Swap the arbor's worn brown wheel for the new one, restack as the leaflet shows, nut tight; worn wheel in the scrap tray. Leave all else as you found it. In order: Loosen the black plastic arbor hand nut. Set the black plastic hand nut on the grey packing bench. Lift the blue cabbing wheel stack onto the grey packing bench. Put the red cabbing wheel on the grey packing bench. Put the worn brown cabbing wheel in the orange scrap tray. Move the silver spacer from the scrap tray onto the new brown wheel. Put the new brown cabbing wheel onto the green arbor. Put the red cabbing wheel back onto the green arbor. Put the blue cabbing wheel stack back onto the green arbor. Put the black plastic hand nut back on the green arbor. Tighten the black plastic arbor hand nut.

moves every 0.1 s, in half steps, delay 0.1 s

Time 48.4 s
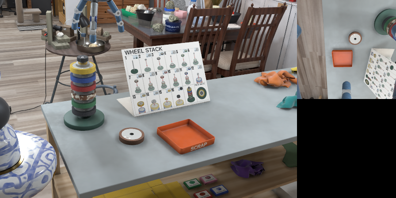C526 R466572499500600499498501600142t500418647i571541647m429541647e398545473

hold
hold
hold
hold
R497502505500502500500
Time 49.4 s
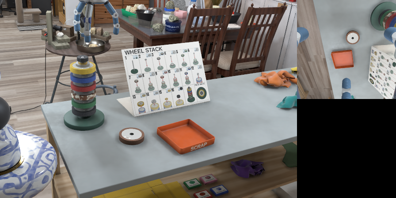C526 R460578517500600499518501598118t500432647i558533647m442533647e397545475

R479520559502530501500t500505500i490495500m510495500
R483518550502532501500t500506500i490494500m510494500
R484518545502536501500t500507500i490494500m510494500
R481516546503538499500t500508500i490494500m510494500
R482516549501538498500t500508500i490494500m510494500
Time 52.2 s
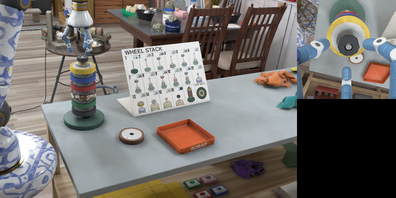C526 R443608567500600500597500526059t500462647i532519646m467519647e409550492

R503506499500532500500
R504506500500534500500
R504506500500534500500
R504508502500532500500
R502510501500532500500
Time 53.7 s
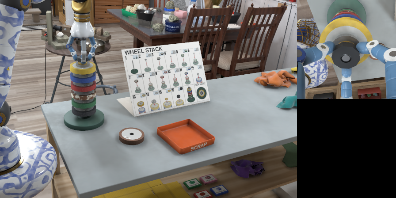C526 R444619567500600500597500474036t500473645i522513645m479512645e409550493

hold
R500498500500458500500
R500498500500414500500
R500498500500400500500m529487483
R500496500501398498500i478477484m532493483
R501496498501396498500t500521490i482474485m534497483
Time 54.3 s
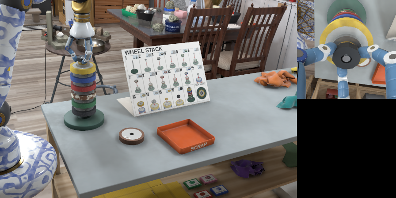C526 R444619567500600500595500532035t500474645i516519644m475504644e410550493

R501496498500396500500i483473485m535498483
R500498500500396500500t500520491m532496484
R497498501502398501500i477477484m528493485
R496498500500398500500
R496498500500398500500
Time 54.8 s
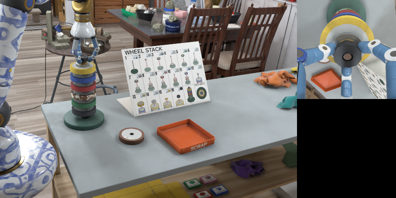C526 R445618567500600501527499596034t500475645i524514645m481511644e413551492

R494498499500398500500
R495498497500398500500
R496498495500398500500m526492486
R494498495501398498500
R495498493501398498500
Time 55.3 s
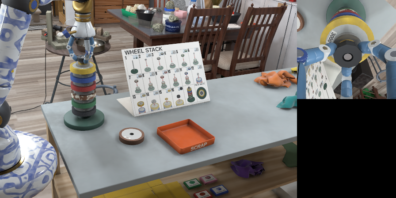C526 R445618568499600500437499577034t500475645i524515645m481511645e415551491

R496498494498398499500
R497498492498398499500t500518492m527493485
R497498492500398500500
R500498491500398500500i476478484m526494486
R502498492500398500500
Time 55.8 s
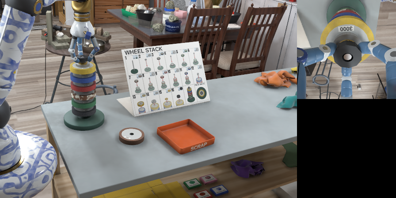C526 R444618568500600500400500492034t500475645i524515645m481511645e419552490

R503498490501398498500
R505498491503406499500t500513494i480485489m518493490
R506498492500442500500t500505498i493494497m507499497
Rt500499500i501500500m500501500
Rt500499500i502500500m501502500
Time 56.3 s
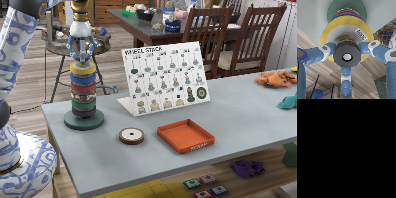C526 R444618567500600500432500426037t500474645i523516645m477511645e422553489

Rt500498500i503500500m501502500
Rt500498500i503501500m502501499
Rt500495500i505502500m499504499
R500500496500504500500t500497501i502500501m499504500
R499500497500538500500t500492501i506503501m493508500
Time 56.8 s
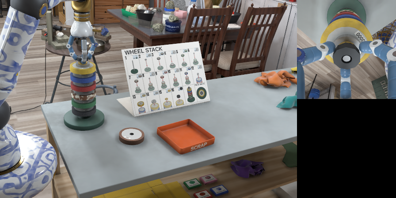C526 R444618567500600500432500427046t500469645i528517645m473514646e421553489

R500500500500582500500t500490501i508504501m488509500
R499500502499604502500m490506500
R500500500499608502500t500501500i499499500m500499500
R501500498500610500500t500506499i493496498m507494499
R500500500498610499500t500501500i499500500m500499500
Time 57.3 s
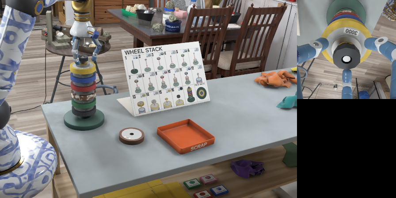C526 R444618567500600500400500510058t500463646i532518646m467520646e417552490

R498498499499610502500t500502501i499499501m502499501
R500500500499610502500t500505499i494497499m506497499
R500500500500610500500t500515496i482489494m519489494
R500498500498610499500t500499500i500500501m501499500
R500498500497610501500t500495502i506503502
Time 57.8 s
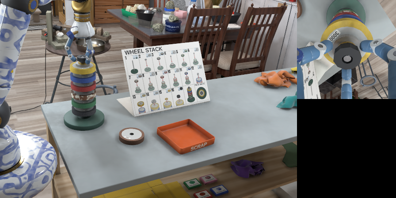C526 R444618567500600500458500591039t500472644i524512645m476514644e414551491

R503500499499610502500t500492502i507506502m492504503
R501500498500610500500t500497501m496502502
R498498499500610500500i501501500m499501500
R500500500500610500500
R502500501500610500500
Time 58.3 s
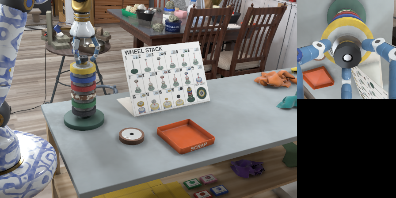C526 R444618567500600500549500587055t500464647i531518647m469518647e411550492

R500500500500610500500t500501500
R500498500500610500500
R500498500499610502500
R500500500499610502500
R500500500500610500500
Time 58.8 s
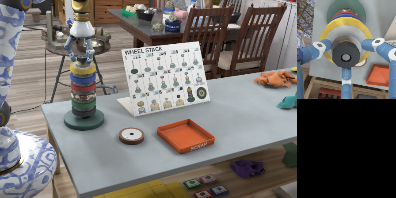C526 R444618567500600500600500502054t500465647i531518647m470518646e409550493

R500500500500610500500t500502500i499499500m501499500
R498500499500610500500t500505500i494496500m505496500
R500500500498610499500t500506500i491495500m509495500
R501498498497610501500t500505500i496498500m504498500
R500500500499610502500t500505500i495498500m504498500
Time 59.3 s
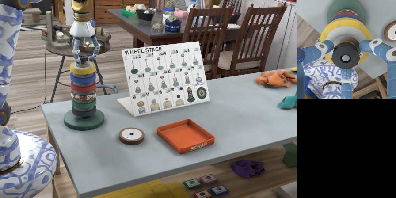C526 R444618567500600500552500415042t500470647i525514647m475514646e408550494

R500500500500610500500t500504499i496498499m503498499
R500500500500608500500t500511496i486492494m513492495
R500500500500574500500t500518492i478487488m522486488
Rt500517493i480488489m520486489
R500498500500468500500t500514494i483490491m517487491
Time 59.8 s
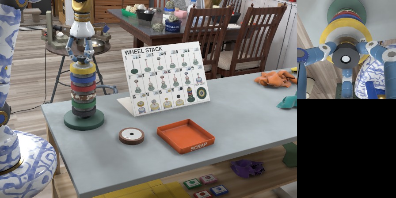C526 R444618567500600500470500405035t500474646i521513646m478515646e407550495

R500498500501418498500t500510496i488493494m512489494
R500496500501394498500i489492495m513490494
R500496500500390500500t500512495i487491494m515490493
R500498500500390500500t500515494i484489492m518489491
R500498500501388498500i483489491m519488490
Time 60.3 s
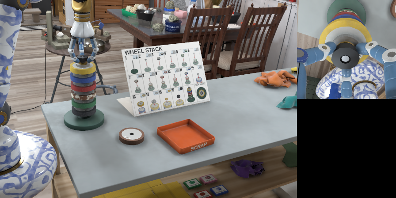C526 R444618567500600500549500413036t500473646i521513646m477513646e408550494

R498496499501388498500
R499496497500390500500
R499498497500390500500
R499496497500390500500
R499496497500390500500
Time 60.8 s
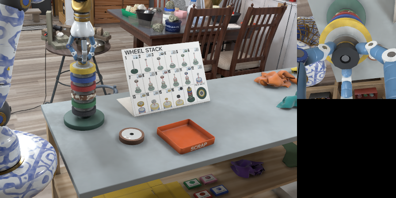C526 R444618567500600500600500498035t500473646i521513646m478514645e410550493

R500498496502390501500
R500498496502390501500
R500496496500390500500i483489491m517487491
R502496496501390498500
R502496496501388498500
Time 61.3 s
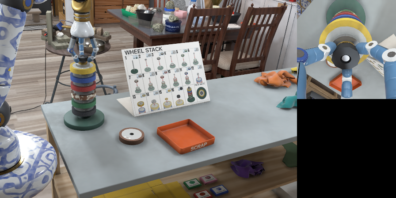C526 R444618567500600500543500590035t500473646i521513646m478514645e411550492

R502496496500388500500
R503498495500390500500
R505498496500390500500
R504496497501390498500
R504496497500390500500
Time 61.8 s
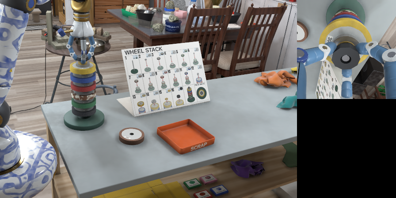C526 R444618567500600500451500587035t500474646i521513646m478514646e414551491

R504496497500390500500
R505498498500390500500
R504498497503390499500
R505496498503390499500
R504496500500390500500
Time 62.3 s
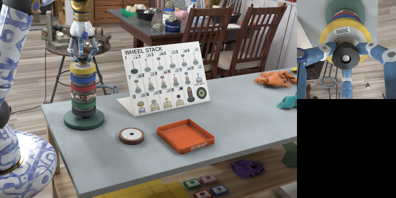C526 R444618567500600500400500502036t500474646i521513646m477514646e417551490

R503498499500390500500i484487491m518486490
R503498499501394498500t500513495i486489493m515488492
R502496501500428500500t500505498i494495497m507495497
R502498501500472500500t500499500i500501500m500501500
Ri501501500m500501500
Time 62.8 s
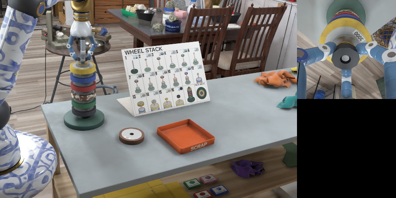C526 R444618567500600499432499427037t500473646i521514646m476514646e421553489

Rt500498500i502500500m499500500
Rt500498500i502500500m499501500
Rt500496500i504502500m496502500
Rt500498500i504501500m497501500
R500498500500528500500t500495500i507503500m495502500
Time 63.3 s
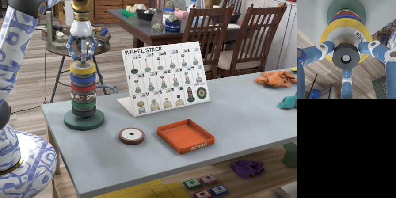C526 R444618567500600500430500429047t500469646i526516646m472517646e420552489

R500498500500572500500t500490500i510505500m491504500
R500500500500600500500t500490500i509504500m492504500
R500500500499610502500t500497500i503501500m498501500
R500500500499610502500t500506499i494496499m506497499
R500498500500610500500t500515497i483490495m518490495
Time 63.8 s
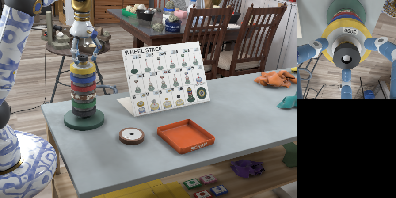C526 R444618567500600500400500506060t500462646i533519646m467519646e417552490

R500498500500610500500t500503500i498498500m503499500
R500500500500610500500t500505500i493496499m507496499
R501500498497610501500t500495502i507504503m493503503
R501500498499610502500i505504502
R500500500500610500500i506504502
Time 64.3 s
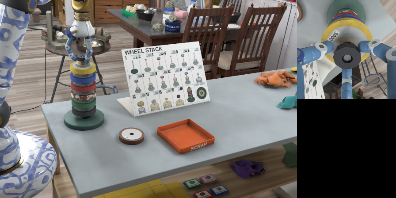C526 R444618567500600500455500589050t500467646i529516646m472516647e413551491

R500498500500610500500i502502500m498501500
R500500500499610502500
R500500500499610502500i499500500
R500500500500610500500
R500498500500610500500
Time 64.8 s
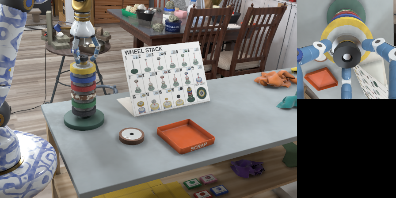C526 R444618567500600500554500584054t500465647i530518647m470517647e411550492

R500498500499610502500
R500500500499610502500
R498500499500610500500
R499498497498610499500
R501500498498610499500
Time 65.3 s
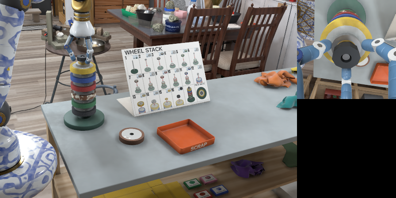C526 R444617567500600500600500495054t500465647i530518647m470517647e409550493

R502500501500610500500i499499500m501500500
R500500500500610500500t500505500i495497500m504498500
R498500499500610500500
R500500500500610500500t500505500i495497500m504497500
R500498500500610500500t500505500i495497500m504497500
